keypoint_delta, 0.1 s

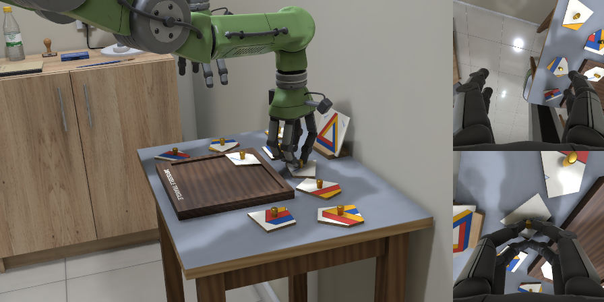R 108 439 1042, 0 100 0, -69 0 -72, 6, tips 18 -11 146, 18 11 146, -18 6 144, -18 -6 144. L -76 317 1280, 0 100 0, 48 0 -88, 126, tips 18 74 147, 18 -74 147, -18 -74 147, -18 74 147. Base. Camera 462, -2 37 93, 100 6 0

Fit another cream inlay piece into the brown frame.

R500500500496500495504500504t500515493i500479490m500485492r500515492 L500500500 B500500500
